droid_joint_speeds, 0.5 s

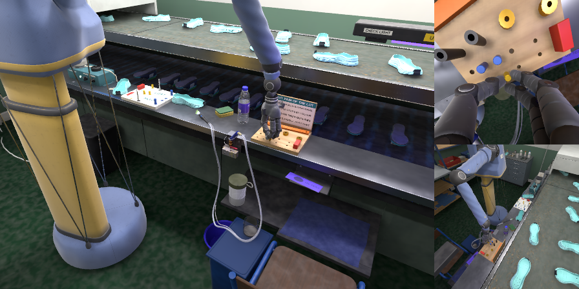R joints 69 95 -125 81 -36 5 -145, 252 -967 805, -4 -6 -100, -70 -71 7, 1, tips 0 -13 176, 15 15 179, -15 6 176. Torso joints 914. Base. Camera -1010 -1080 1562, 80 24 -55, 30 -95 1

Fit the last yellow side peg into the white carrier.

[0.03, 0.22, 0.34, 0.43, -0.37, -0.27, 0.20, 1.00, 0.000, 0.000, 0.000, 0.000, -0.003, -0.002, 0.000, 0.000, 0.000, -0.001, 0.000, 0.000, 0.000]
